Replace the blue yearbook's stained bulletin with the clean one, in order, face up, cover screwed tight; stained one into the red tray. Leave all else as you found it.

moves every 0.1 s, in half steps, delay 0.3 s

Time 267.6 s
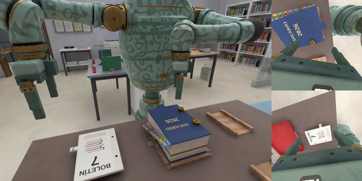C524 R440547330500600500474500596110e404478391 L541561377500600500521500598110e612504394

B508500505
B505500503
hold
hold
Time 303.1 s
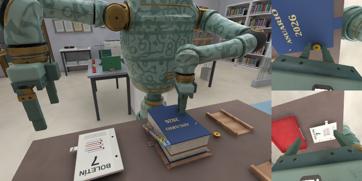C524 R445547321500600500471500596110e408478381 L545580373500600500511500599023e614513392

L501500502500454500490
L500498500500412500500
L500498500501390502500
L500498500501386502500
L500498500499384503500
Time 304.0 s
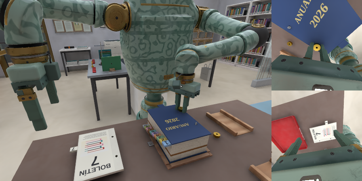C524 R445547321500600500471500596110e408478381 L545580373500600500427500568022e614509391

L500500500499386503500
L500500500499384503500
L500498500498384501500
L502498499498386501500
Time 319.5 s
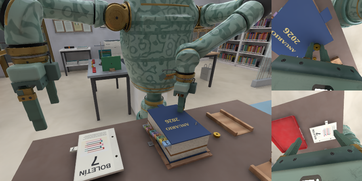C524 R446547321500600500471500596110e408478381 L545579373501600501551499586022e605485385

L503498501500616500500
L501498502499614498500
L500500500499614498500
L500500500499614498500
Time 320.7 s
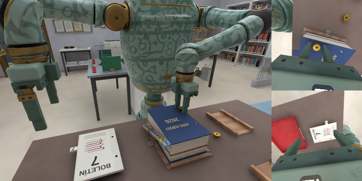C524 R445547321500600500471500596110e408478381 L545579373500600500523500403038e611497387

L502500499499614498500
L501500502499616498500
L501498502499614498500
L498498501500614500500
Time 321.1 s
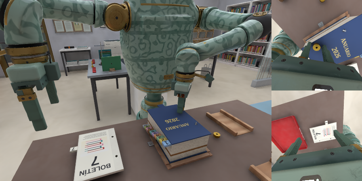C524 R445547321500600500471500596110e408478381 L545579373500600500445500417038e613501388

L500498500502614499500
L501500502501614497500
L501500502499616498500
L500500500500616500500
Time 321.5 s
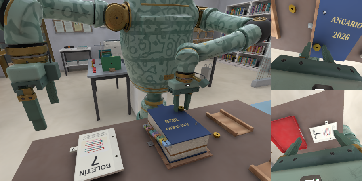C524 R445547321500600500471500596110e408478381 L545579373500600500401500484038e613505390

L500500500500614500500
L500500500500614500500
L501500502500614500500e503522508
L501498502500600500477
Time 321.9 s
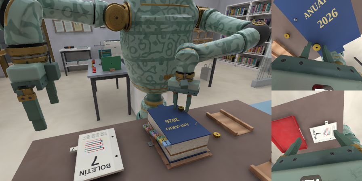C524 R445547321500600500471500596110e408478381 L545579373500600500422500562038e614509391

L501498502500524500500
L500498500500440500500
L500500500500394500500
L500500500500384500500
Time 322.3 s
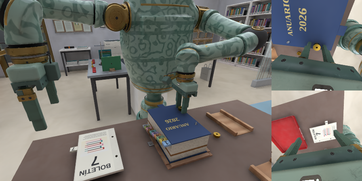C524 R445547321500600500471500596110e408478381 L545579373500600500489500599032e614512392

L500500500500384500500
L500500500498384501490
L500500500498386501500
L500500500498386501500
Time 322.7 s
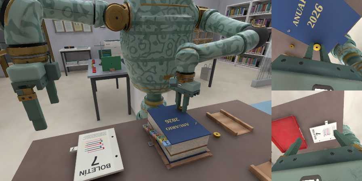C524 R446547321500600500471500596110e408478381 L545579373500600500436500577022e614509391

L500500500498386501500e497490497
L500500500499386503500
L500500500499384503500
L500500500500384500500
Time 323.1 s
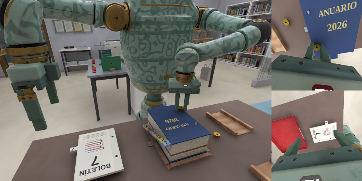C524 R445547321500600500471500596110e408478381 L545579373500600500400500505022e613505390

L500500500501386502500
L500500500499386503500
L502500499498386501500
L502500499498386501500
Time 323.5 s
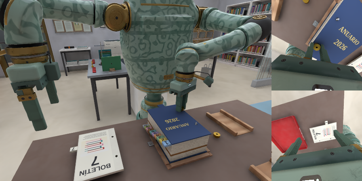C524 R445547321500600500471500596110e408478381 L545579373500600500429500430022e612503389

L500500500498384501500
L500500500498384501500
L500500500499386503500
L500500500498386501500
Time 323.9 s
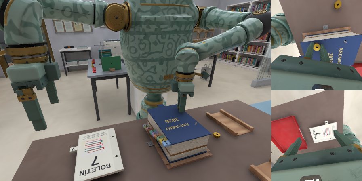C524 R445547321500600500471500596110e408478381 L545579373500600501503501400022e611499388

L501500502498386501500
L501500502499386503500
L500500500499386503500
L498500501501386502500
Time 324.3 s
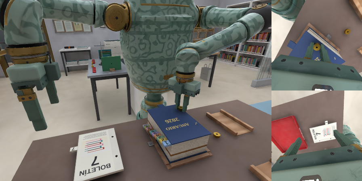C524 R446547321500600500471500596110e408478381 L545579373500600500575500434022e610494387

L498500501501386502500
L499500503501384502500
L499500503500384500500
L498498501500392500500
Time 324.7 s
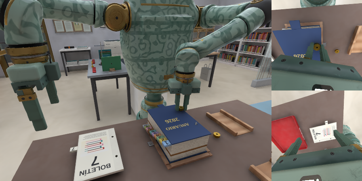C524 R446547321500600500471500596110e408478381 L545579373500600500599500510022e608490386

L498498501499432503500
L498496501499474503500
L498494501
L498496501500500500500
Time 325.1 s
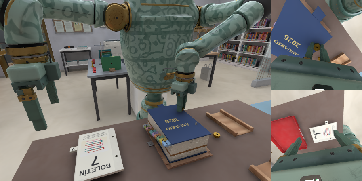C524 R446547321500600500471500596110e408478381 L545579373501600500561499579022e605485385

hold
hold
hold
L498494501
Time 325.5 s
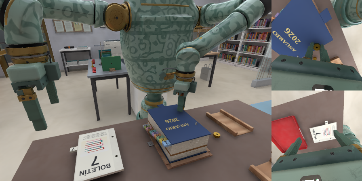C524 R446547321500600500471500596110e408478381 L545578373500600500551500586022e605483385

L498488501
L498484501
L503486501500504500500
L515490506500522500500
L530494509500544500500
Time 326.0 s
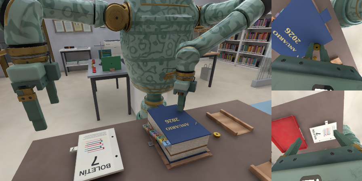C524 R446547321500600500471500596110e408478381 L545577373500600500551500586022e605483385

L546498512499568498500
L556498515501584497500e561516518
L559498518501592497500
L559498520502594499500
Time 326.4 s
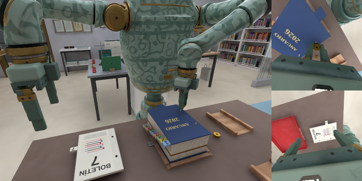C524 R445547321500600500471500596110e408478381 L548575374500600500564500577022e609482386

L561498518499594498500
L559500518499594498500
L552506516501594497500
L542516513501594497500
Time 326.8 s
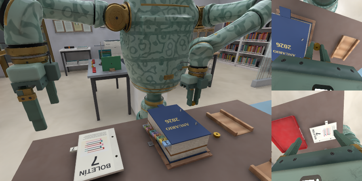C524 R446547321500600500471500596110e408478381 L559575377500600500597500524022e622485391

L528532508499594498500
R502500499500498500460 L515546506499594498500
R509506497497492499460 L507556502499596498500
R519516494496482499461 L502560499499596498500
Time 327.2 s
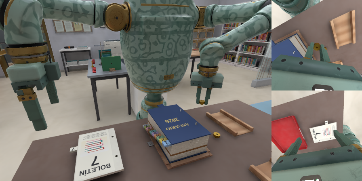C524 R446547321500600500471500596110e408478381 L570576380500600500591500458022e633487397

R530524490492472496500 L500562500500594500500
R539528489490466495500 L500560500500592500500
R543528490487462494500 L501552502500582500500
R545526496487462492500 L500542500499566498500
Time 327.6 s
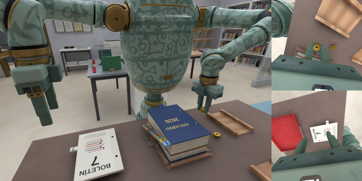C524 R447549321501600499465501594065e408479380 L572587381500600500543500410022e634497398

R542524501485464488500 L500534500499538498500
R541522503485464486500 L501528502
R540520508482466485500 L501514502
R542518513484468482500 L500504500500500500516
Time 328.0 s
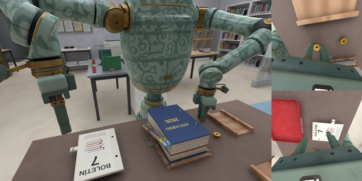C524 R456555319506600492442510581065e410478377 L572599380500600500487500401022e632506399

R542514518485468480500e479598545 L500502500
R540512520484468478500e484602552 L500498500
R540510525484470476500e491594554 L500480500500506500500
R537508530485472475500 L500462500500518500500
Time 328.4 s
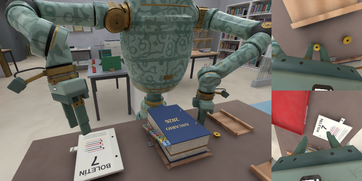C524 R465559320519597484426525563065e407487381 L572602381500600500481500402024e631508399

R538506532487474475500 L500454500500546500500
R538506532489474474500 L498456501500572500500
R538506532490472472500 L499458503500586500500
R538506532490472472500 L501458502500588500500
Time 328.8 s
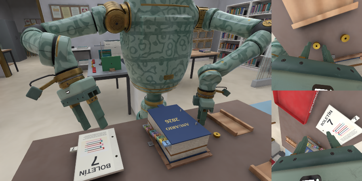C524 R473561325539590480420544542065e405506392 L572599381500600500475500403038e631505398

R538506532492472471500 L500456500500588500500
R538506532495472472500 L500456500501588497500
R539506529495472472500 L500458500501590497500
R540506531496472470500 L500460500500590500500
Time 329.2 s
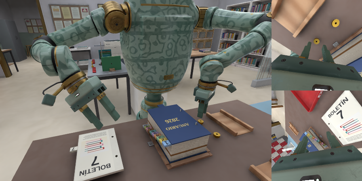C524 R481563332559579483424562522065e406516400 L572590381500600500427500432038e633499398

R538506532498472469500 L497462499500588500500
R538504532499472471500 L496464495499588498500
R538504532501472472500 L491472486501588497500
R538506532503472472500 L487482479502588499500
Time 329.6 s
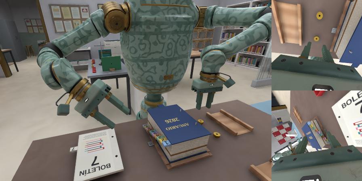C524 R489564338577564494436577505065e408522402 L572581380500600500401500489038e635493398

R541514533503472472500 L482494472502588499500
R543528534505474471500 L478498467500590500500
R544552530505480477500 L478500465500590500500
R542572524504486486500 L478500465500586500500
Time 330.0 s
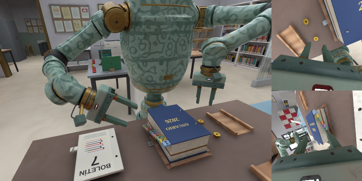C524 R497565344588547511453588495065e412529400 L571575378500600500413500550038e634490397

R535574518 L482500472500572500500
R525562511499498498500e536534501 L485498480500554500500
R513536506e522520503 L492498490498530501500
Re509508501
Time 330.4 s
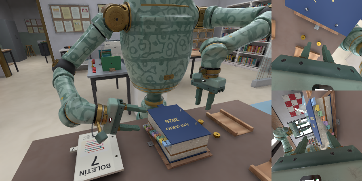C524 R506575350591531526470595492065e421539397 L566575371500600501460499592038e629494395

R498500501501500502500
L500500500500500500500
hold
hold
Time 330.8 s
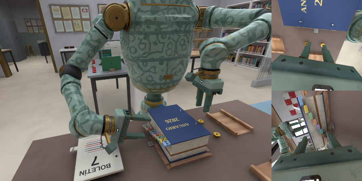C524 R509584351591530527471595491065e426544397 L564575368500600500485500599038e628495394

hold
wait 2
R518504496501500496500
R534506495502500493500
R544504500502500493500
